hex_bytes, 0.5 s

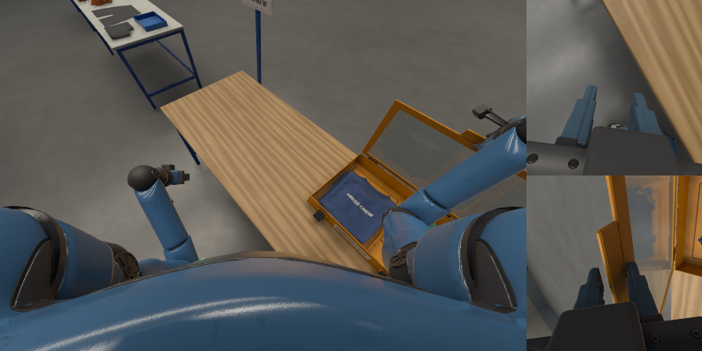R 660 400 343, 55 70 46, -53 72 -45, 29. L -337 627 353, 0 86 50, 100 0 1, 40. Base. Head 0 60. Camera 926, 0 87 50, 100 0 0

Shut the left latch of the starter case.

7FFA3A6D88647FA806B8780080080080080080091D800800800800800
